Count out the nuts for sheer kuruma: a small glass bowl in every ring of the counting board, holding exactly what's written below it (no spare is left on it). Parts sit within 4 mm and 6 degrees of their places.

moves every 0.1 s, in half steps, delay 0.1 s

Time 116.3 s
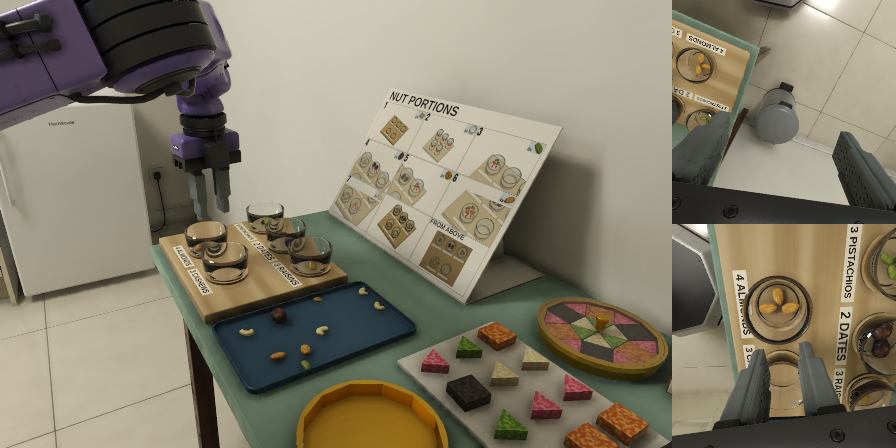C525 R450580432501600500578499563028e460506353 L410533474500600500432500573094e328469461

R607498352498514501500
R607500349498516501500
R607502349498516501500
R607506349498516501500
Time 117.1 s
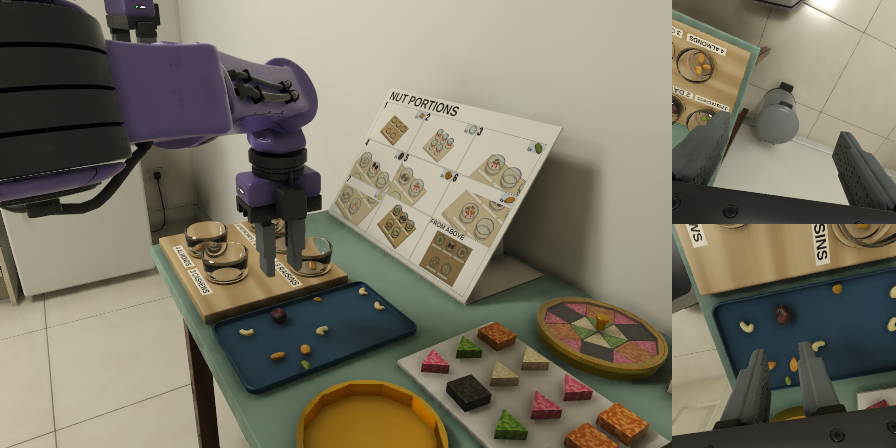C525 R483582387500600501587500550028e458513310 L410532474500600500432500573094e328469461

R538548444
hold
R508512487
hold
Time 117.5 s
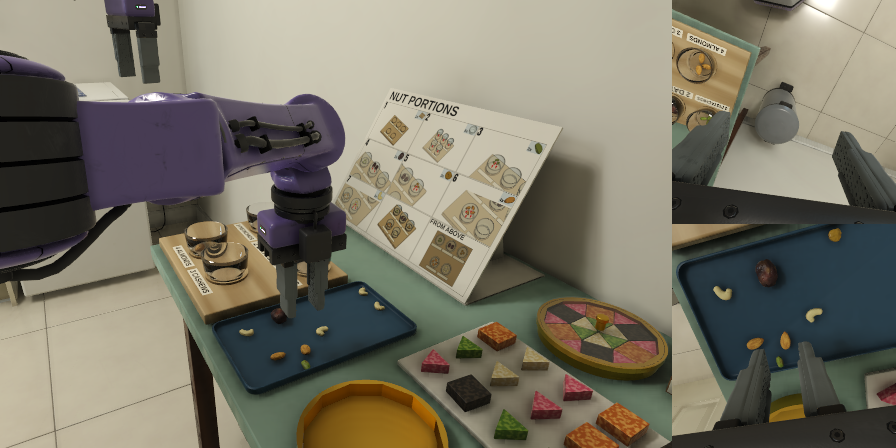C525 R489589378500600500588500547028e456519303 L410533474500600500432500573094e328469461

hold
hold
R500526500500500500493
R500552500500502500500
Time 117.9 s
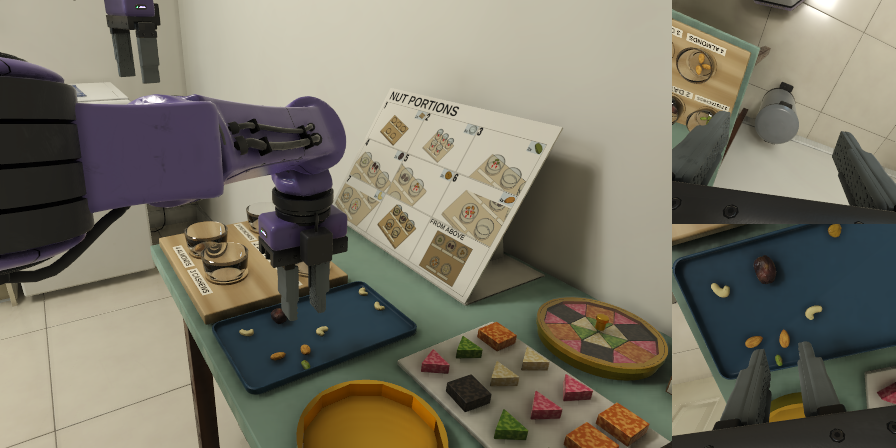C525 R489590378500600500589500546028e456519303 L410532474500600500432500573094e328469461

R500576500
R500582500
R500564500
R499540498
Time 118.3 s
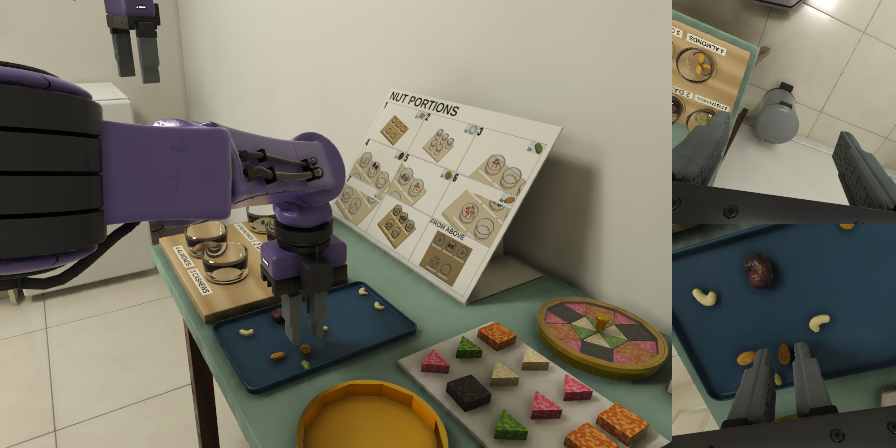C525 R489601378500600499589500546021e457520304 L410533474500600500432500573094e328469461

hold
hold
hold
R500502500
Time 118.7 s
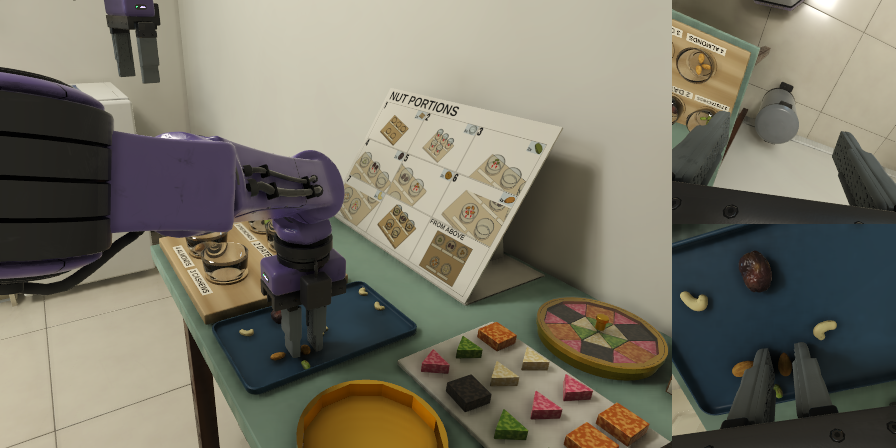C525 R489604378500600500589500546021e458521305 L410532474500600500432500573094e328469461

hold
hold
R500500500500500500488
hold
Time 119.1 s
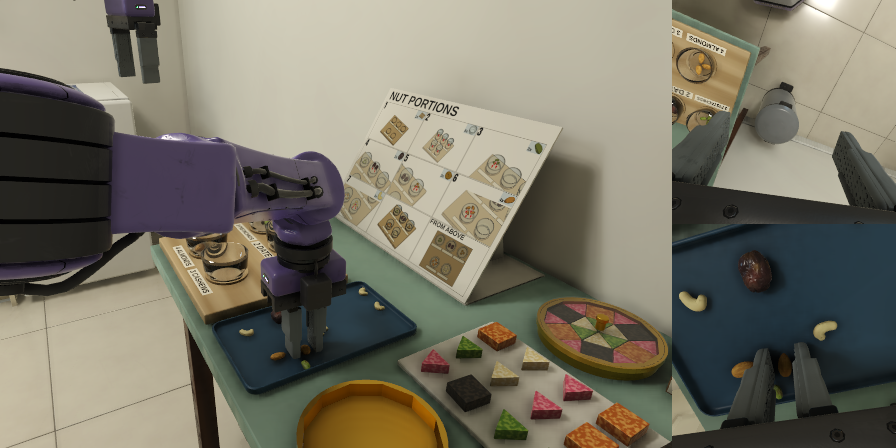C525 R489604378500600500589500546021e458521305 L410533474500600500432500573094e328469461

hold
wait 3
R498468501
R494438506
R480406527500498500500
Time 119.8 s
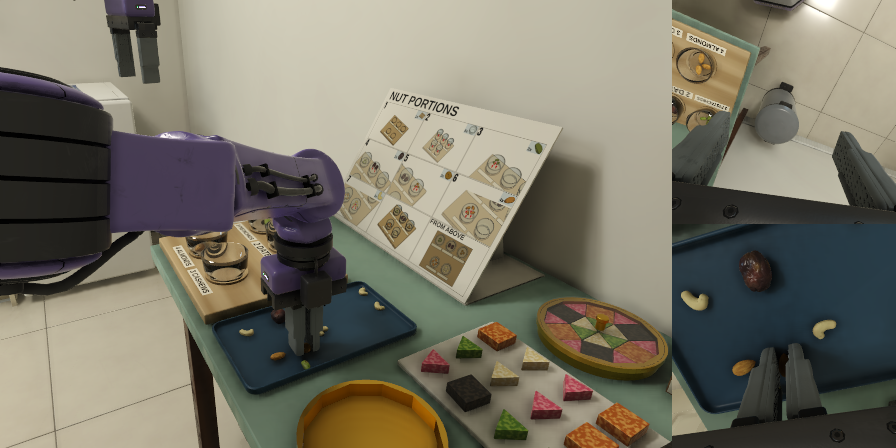C525 R489602378500600500589500546011e458521305 L410533474500600500432500573094e328469461

R460396552500494500500
R437414586500492500500e513460546
R416444614500490500500
R402474632500490500500
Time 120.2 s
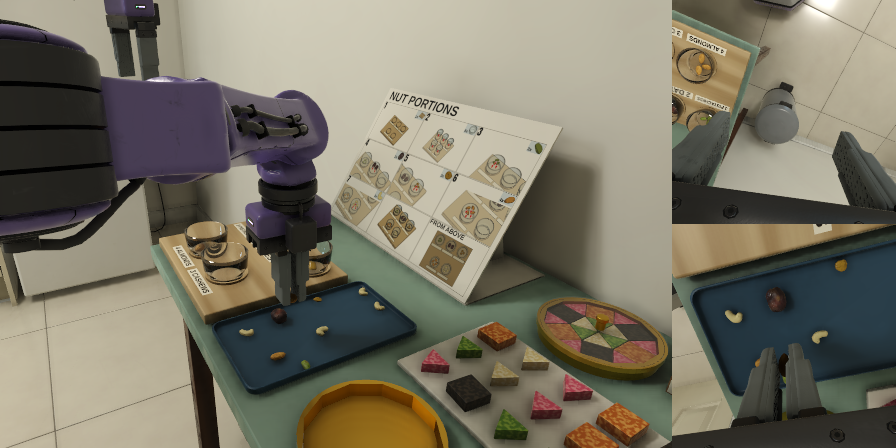C525 R483588387501600500588500548011e458516307 L410532474500600500432500573094e328469461

R394490642500488500500
R389498646501488502500
R388500647501488502500
R388502647501488502500
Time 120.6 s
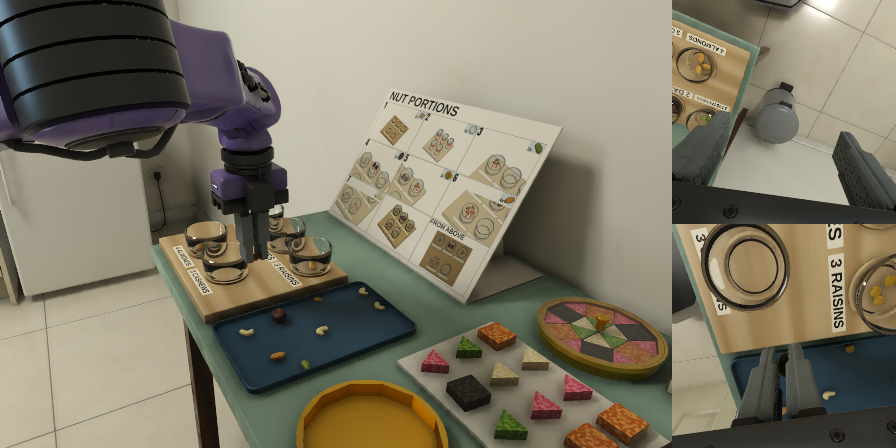C525 R470585405501600499585500553011e462510325 L410533474500600500432500573094e328469461

R389502646501488502500
R399502635503488501500
R411502617503490501500
R436502582
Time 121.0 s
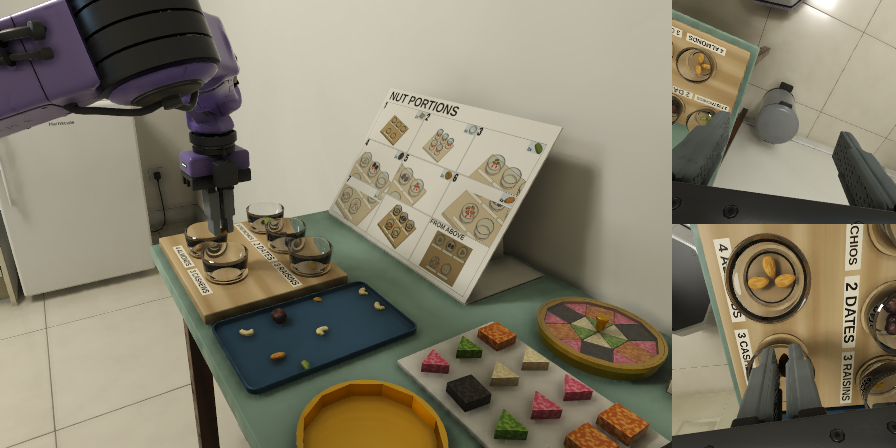C525 R451586430501600499581500559011e461507348 L410533474500600500432500573094e328469461

R462504548503496501500
R484522523
R494542509
R499560503
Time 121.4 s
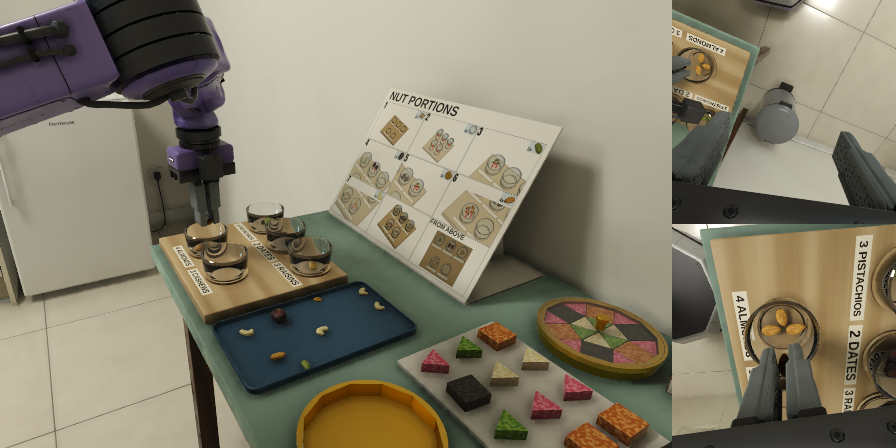C525 R445587438501600500580500561011e459508359 L410532474500600500432500573094e328469461

R501564502
R500550500
R500530500
hold
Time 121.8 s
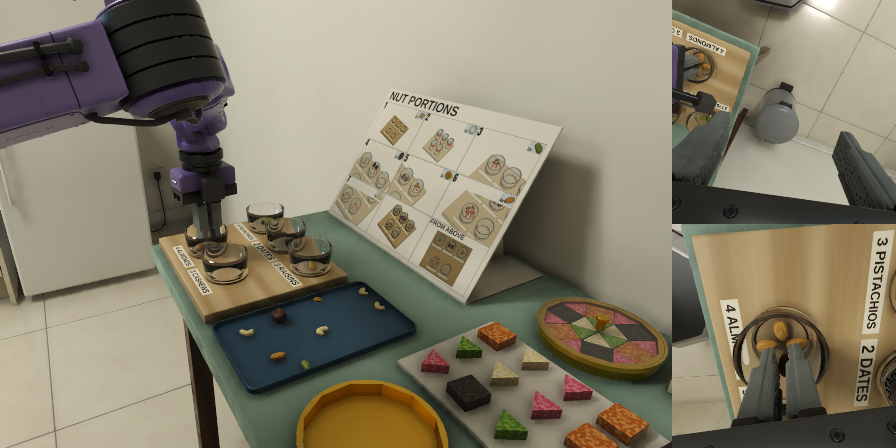C525 R445596439500600500580500560011e459512361 L410533474500600500432500573094e328469461

hold
hold
hold
R500500500500500500506
hold
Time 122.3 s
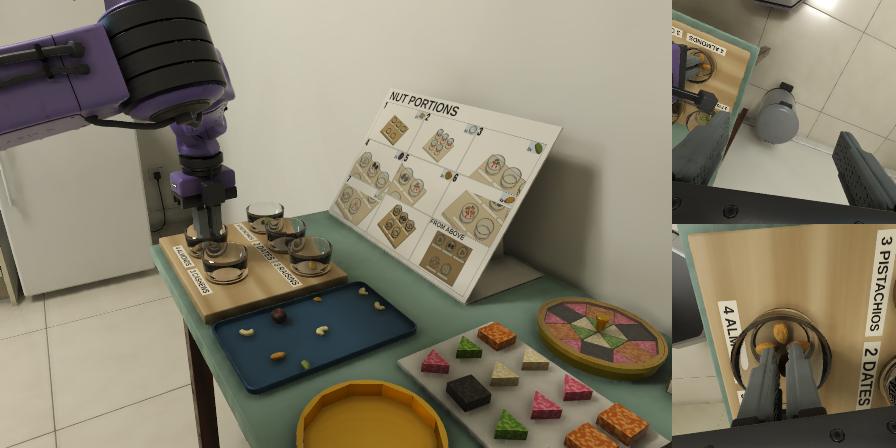C525 R445597439501600500580500561011e460513361 L410533474500600500432500573094e328469461

hold
hold
R500496500
R498478501
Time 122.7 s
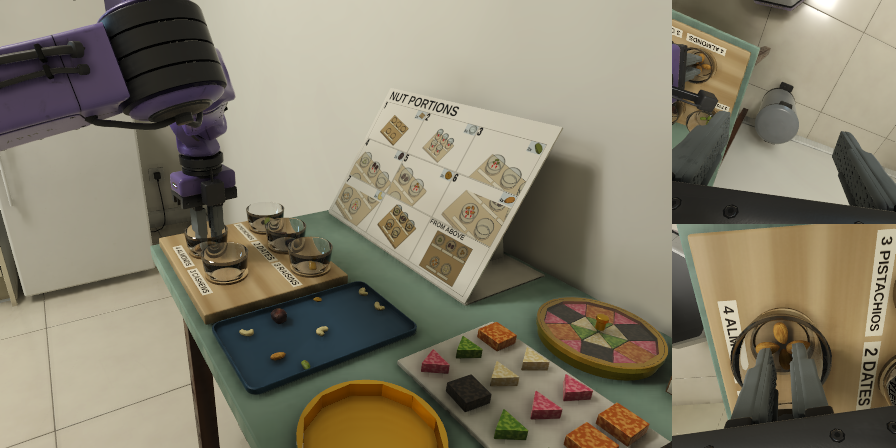C525 R445597439501600500580500561017e460513361 L410533474500600500432500573094e328469461

R500454500
R501436497500498500500
R504428488500494500500
R521446458500480500500
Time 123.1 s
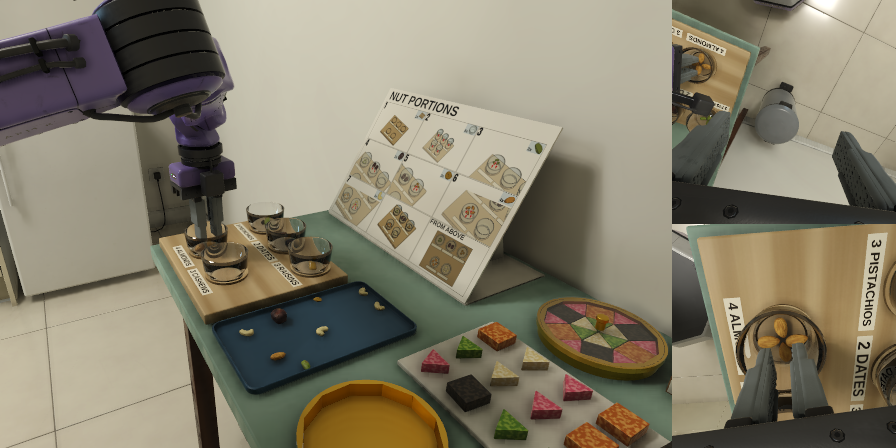C525 R445592439501600500579500561017e459511360 L410533474500600500432500573094e328469461

R538468423498464501500
R556488385498448501500
R567496361498438501512
R574500345500430500500
